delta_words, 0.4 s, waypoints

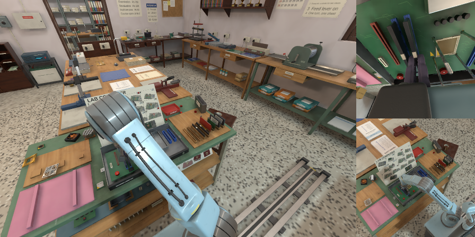R -282 618 476, 0 100 0, 86 0 51, 5. Base. Camera 665, 0 62 79, 100 0 0

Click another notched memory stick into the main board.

R left 1 up 1 near 1 open 15 B500500500
